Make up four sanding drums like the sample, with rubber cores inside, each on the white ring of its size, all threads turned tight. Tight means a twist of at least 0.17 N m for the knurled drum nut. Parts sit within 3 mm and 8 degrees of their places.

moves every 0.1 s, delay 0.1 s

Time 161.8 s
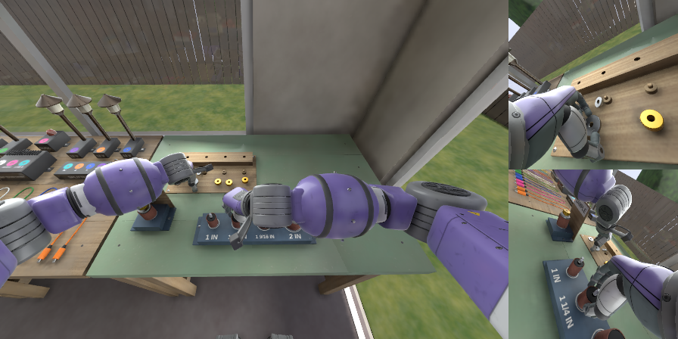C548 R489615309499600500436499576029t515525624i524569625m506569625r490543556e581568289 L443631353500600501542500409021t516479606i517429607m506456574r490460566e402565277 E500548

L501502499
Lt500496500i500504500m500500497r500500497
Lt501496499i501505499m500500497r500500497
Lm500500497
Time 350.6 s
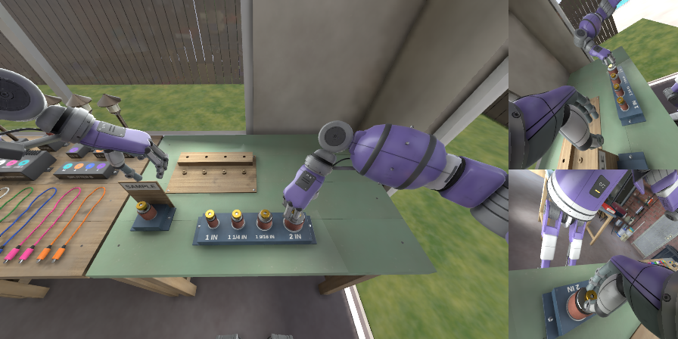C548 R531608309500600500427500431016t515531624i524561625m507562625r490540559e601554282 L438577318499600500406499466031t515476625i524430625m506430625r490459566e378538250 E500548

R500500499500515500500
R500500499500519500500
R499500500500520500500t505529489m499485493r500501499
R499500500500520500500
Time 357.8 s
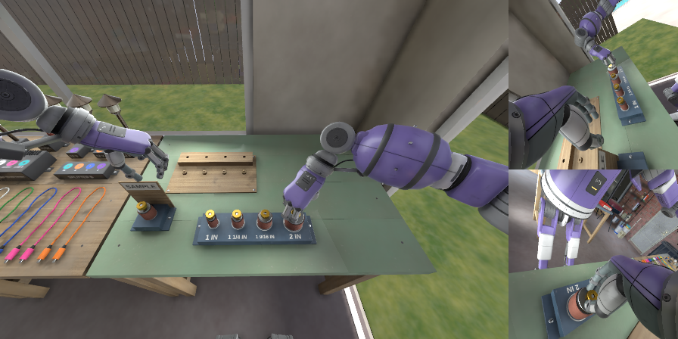C548 R531608309500600500422500437017t515531624i524562624m506564625r490541557e603552281 L438577319499600500406499466031t515476625i524430625m506430625r490459566e378538250 E500548

R500500500500520501500
R499500500500520500500t504520493i499493498m500489495r499501499
R499500500500518500500t504519494i499494498m500490496
R499500500500512500500t505521493i498493498m500489496r500501500
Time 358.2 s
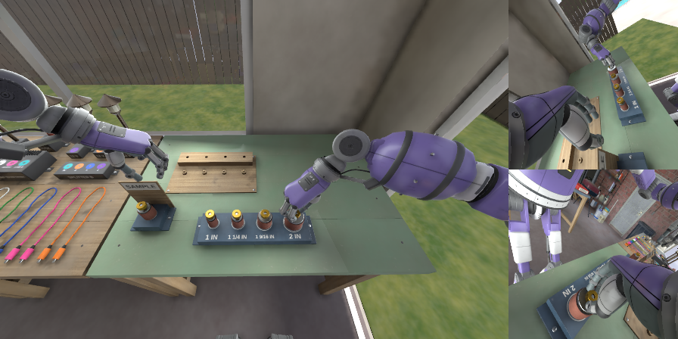C548 R531608309500600500407500463016t512531624i524561624m506564625r490542556e608552276 L438577319499600500406499466031t515476625i524430625m506430625r490459566e378538250 E500548

Rt506524491i498491497m500488495
Rt507525491m500487495
Rt508525490
R499500500500501500500
R500500500500508500500
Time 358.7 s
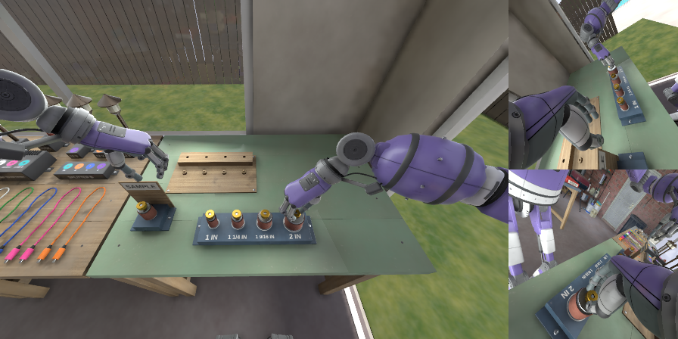C548 R531608309500600500405500469016t512531624i524561624m507563625r490543556e609552274 L438577319499600500406499466031t515476625i524430625m506430625r490459566e378538250 E500548

R500500500500515500500e508495492
R499500500500519500500
R499500501500519500500t509525491m499487494
R499499500500512501500
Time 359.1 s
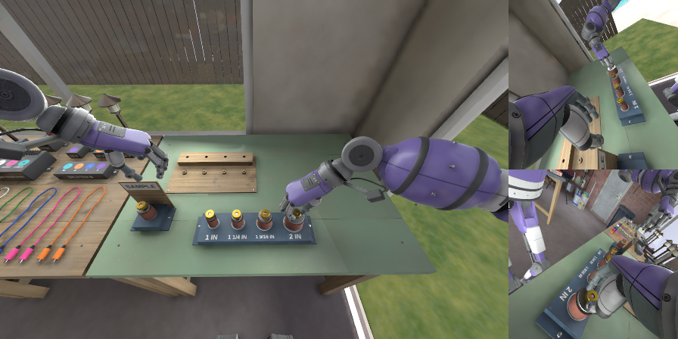C548 R531608309500600500400500492016t511531623i524561624m507563625r490543556e613550270 L438577319499600500406499466031t515476625i524430625m506430625r490459566e378538250 E500548

Rt511525491i498491497
hold
Rt512526490m498487494
R499500501500501500500
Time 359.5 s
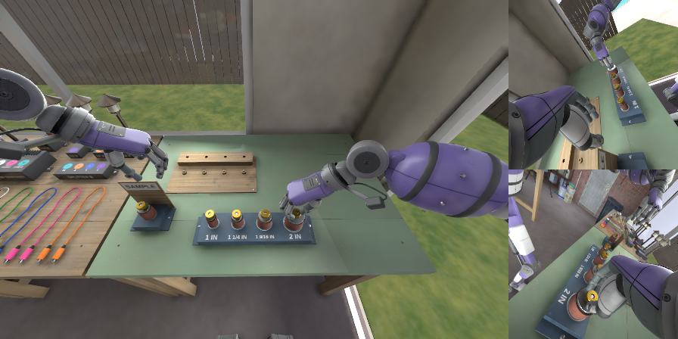C548 R531608309499600500400499498016t511531624i524560624m507563625r490543556e614550269 L438577318499600500406499466031t515476625i524430625m506430625r490459566e378538250 E500548

R499500501500508500500
R499499501501514500500
R499499500500510500500t512527489m500489495
R499500500500504500500
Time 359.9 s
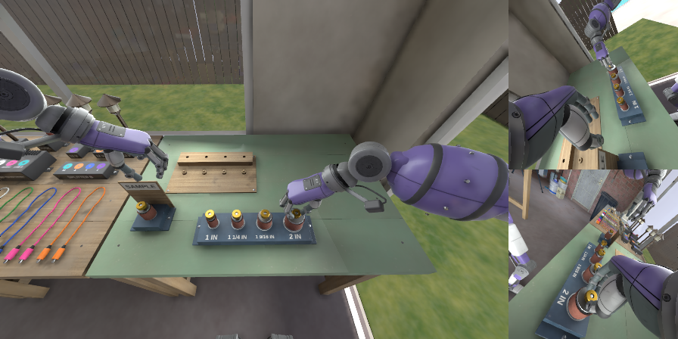C548 R531608309499600500400499509016t512531624i524561625m505562624r490543556e615549267 L438577318499600500406499466031t515476625i524430625m506430625r490459566e378538250 E500548

Rt513527490i497489496m500491496
hold
R499500498500501500500
R499500498500508500500
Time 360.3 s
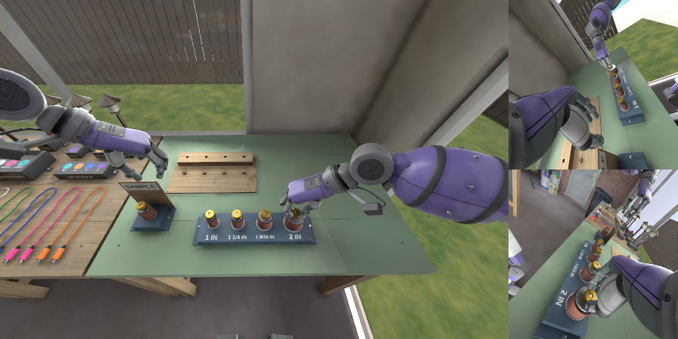C548 R531608310499600500401499512015t513531624i524563625m505560624r490543556e615549267 L438577318499600500406499466031t515476625i524430625m506430625r490459566e378538250 E500548

R499500497499515499500
R499500497499519499500t513526489i498487495m500493497
R499500497500519500500
R499500498500512500500
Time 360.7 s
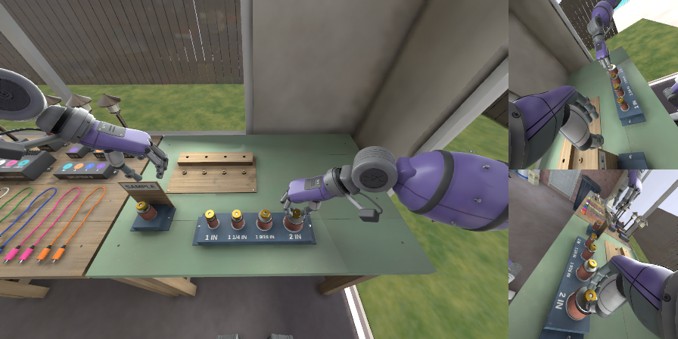C548 R531608309500600500406500534016t516531624i524562624m505561624r490543556e617549263 L438577318499600500406499466031t515476625i524430625m506430625r490459566e378538250 E500548

R499500499500505500500t508526490m500490496
Rt499522491
Rt491512496i499493498m501489496
R501500500500500500500i499493498m501490496
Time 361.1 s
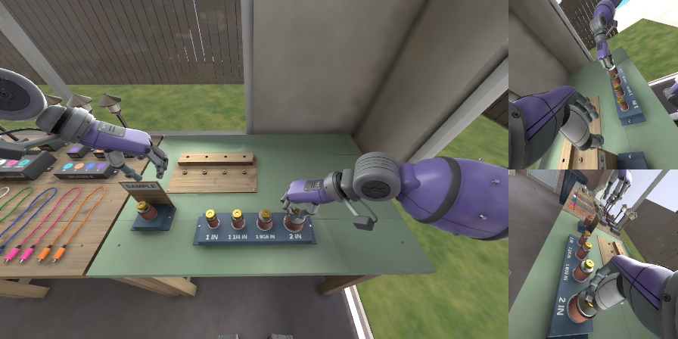C548 R531607309499600500409499541000t528548618i522557623m505559624r490543556e617549263 L438577319499600500406499466031t515476625i524430625m506430625r490459566e379538250 E500548

Ri499492498m500489496
Rt492511495i499491497m499488495
R502501501t492512495i499491497m499488495
Rt496512495i499491497m500488495
R503501501500508499500t495506498i500495498m500492496r500499502
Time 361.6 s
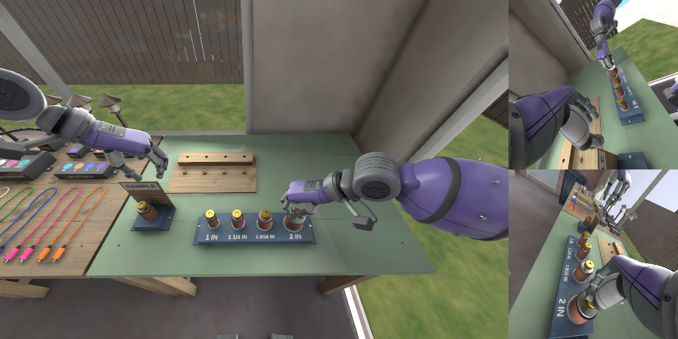C548 R530607309499600500409499541000t526548619i522556624m505558624r490543556e617549263 L438577319499600500406499466031t515476625i524430625m506430625r490459566e379538250 E500548

R504502502500517499500t492490503i501504500m501502499r500499505
R505502501500522499500t490476505i501512502m501511501r500496507
R505502501500523499500t490474505i500513502m501512501r500498507
R505502502500524499500t488471505i500509501r500499505
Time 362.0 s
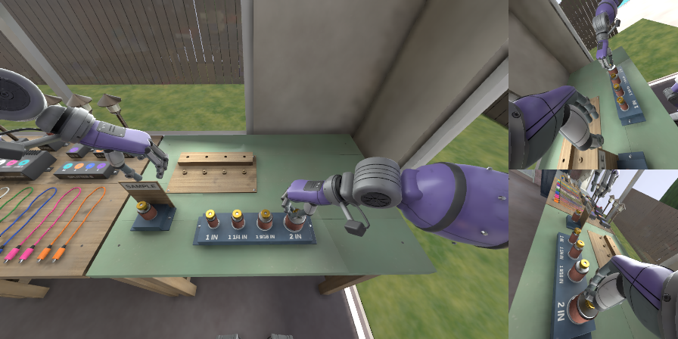C548 R530607309499600500419499558000t526547619i523561624m506562624r490541560e617551262 L438577319499600500406499466031t515476625i524430625m506430625r490459566e379538250 E500548

R504503502500523499500t487477503r500501503
R501501501500516500500t494493501r500500502
Rt500502500m500499500
Rt502506500m500499500
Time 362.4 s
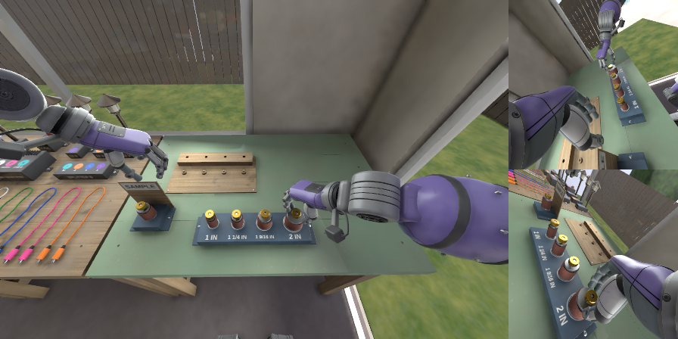C548 R531608309499600500441499581038t512518625i523570625m507571625r490540566e616554261 L438577318499600500406499466031t515476625i524430625m506430625r490459566e378538250 E500548

Rt502505500
Rt501503500
hold
Lt500499500
R500495499 L503501500500499500500
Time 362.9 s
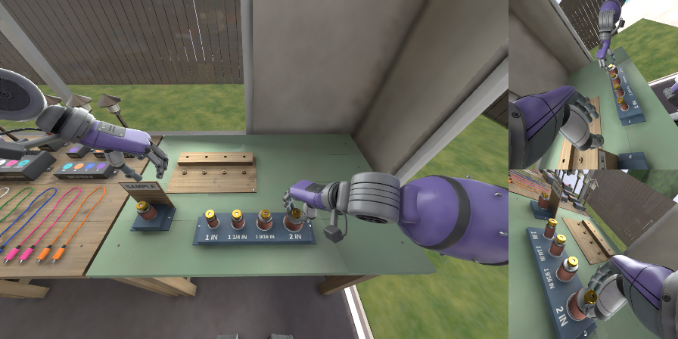C548 R531608309499600500441500581031t514524624i523570625m507570625r490540566e616554261 L438577319499600500406499466031t515476625i524430625m506430625r490459566e378538250 E500548

R500490499t500498500i500502500m500502500 L508502500
R501487500500498499500t500493500i500507500m500508500 L517504498500498500500
R504487501500496499500t500491500i500509500m500509500 L525506497500496500500
R508488501500491500500m500507500 L533508497500494500500
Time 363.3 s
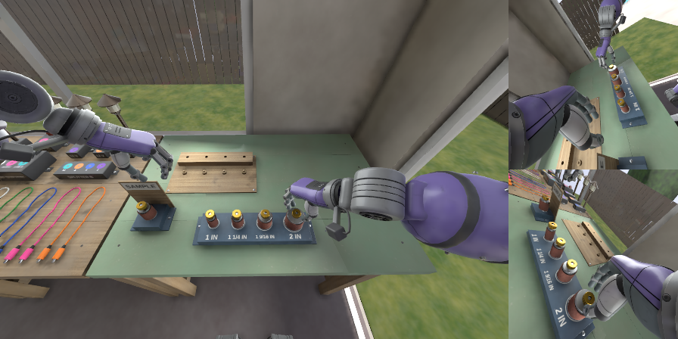C548 R531603309500600500440500580040t514520624i523574626m507574625r490540566e617552262 L443578318499600500407499464031t515476625i524430625m506430625r490459566e379540252 E500548

R511489501500486500500 L540510496500493500500
R515490502500484500500 L545511495500493499500
R517490502500482500500 L545511496501493499500
R519490502500481500500 L545512496500493500500
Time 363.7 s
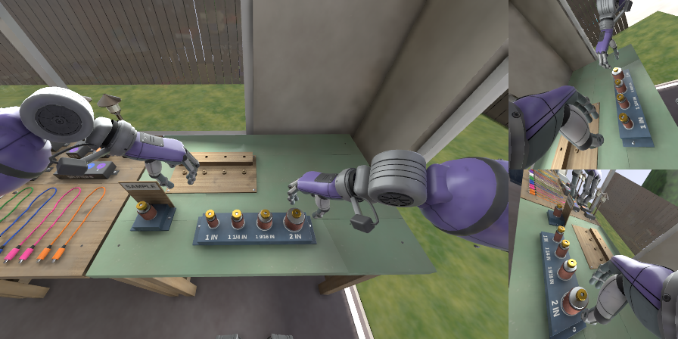C548 R536599309500600500427500568049t514515624i524579625m507579625r490540566e620547258 L458582317499600499410499456031t515476625i524430625m506430625r490459566e382544259 E500548

R521489502500480500500 L546512495500493500500
R524489503500481500500 L546511495500492500500e524517530
R527488503500481500500 L545511495500492500500e527516530
R532486503499482500500 L545511495500493500500
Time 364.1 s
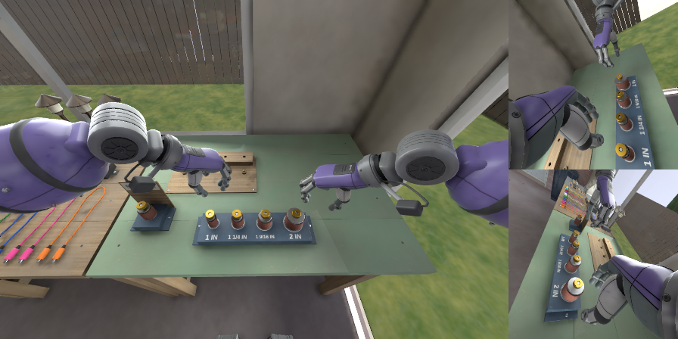C548 R545594310500600500411500545050t514515624i524579625m507579625r490540566e623541253 L478587315499600499416499446031t515476625i524430625m506430625r490459566e391552271 E500548

R537483503499483500500 L545511496501493500500
R543481504500489500500 L545511496501492500500
R548481504 L545511495500492499500
R547483504500504500500 L545511495500493499500
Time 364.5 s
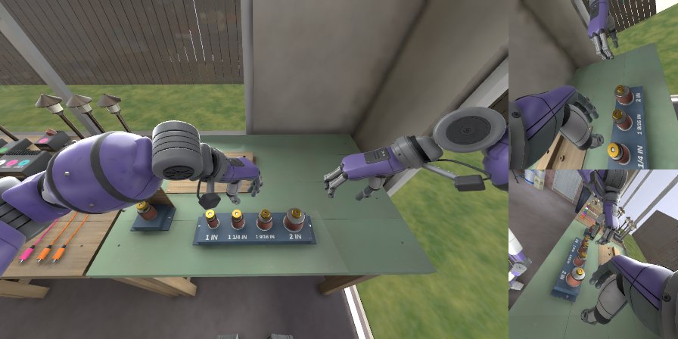C548 R564586312500600500403500523050t514515624i524579625m507579625r490540566e626535245 L500593312499600500423499436031t515476625i524430625m506430625r490459566e412563286 E500548

R542485504500512500500 L545511495500493500500
R535487503499516500500 L543511495500493500500
R530489503500518500500 L541511495501493500500
R523492502500516499500 L534509497501495500500e536507508
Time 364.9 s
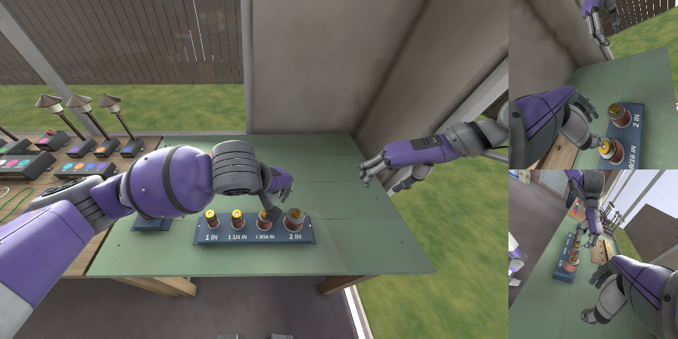C548 R580580314499600500407499537050t514515624i523579625m507579625r490540566e627531238 L517597311500600499430499429031t515476625i524430625m506430625r490459566e427568291 E500548

R517494501500513499500 L527506498500496500500e529503506
R510496501500510500500 L519504499500497500500
R506498501500506500500 L512503498
R503499500500503500500 L506502499
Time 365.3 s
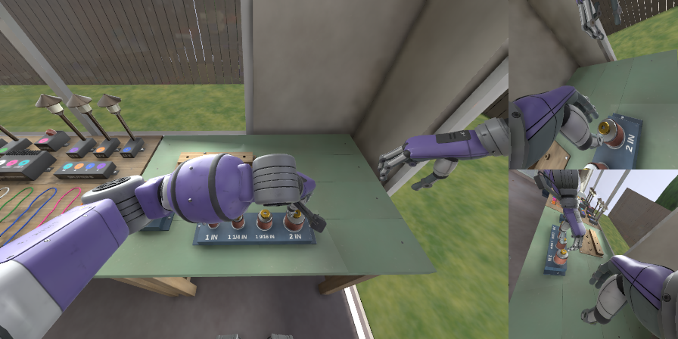C548 R588577314499600500417499556050t514515624i524579625m507579625r490540566e628528232 L530600309499600499435499424031t515476625i524430625m506430625r490459566e442571294 E500548

L501501500500499499500
hold
L500500500500500500500
L500500500
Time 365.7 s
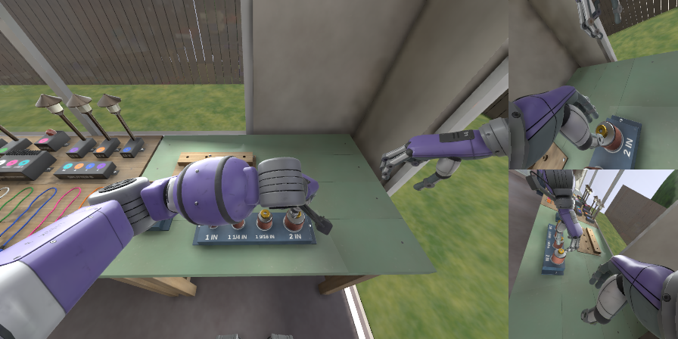C548 R588577314499600500418499557050t514515624i524579625m507579625r490540566e628528232 L531601309500600499436500423031t515476625i524430625m506430625r490459566e442572294 E500548

L500503501
L500508502501500500500
L500512501
L499514500
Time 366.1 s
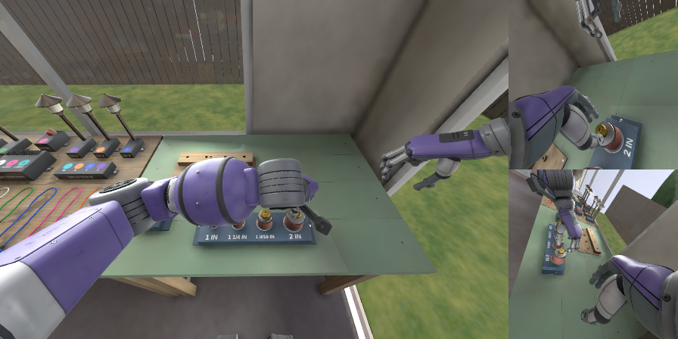C548 R588577314499600500418500557050t514515624i524579625m507579625r490540566e628528232 L531603310500600500436500424031t515476625i524430625m506430625r490459566e442573293 E500548

L499511500
L500508500
L501505500
L500503500
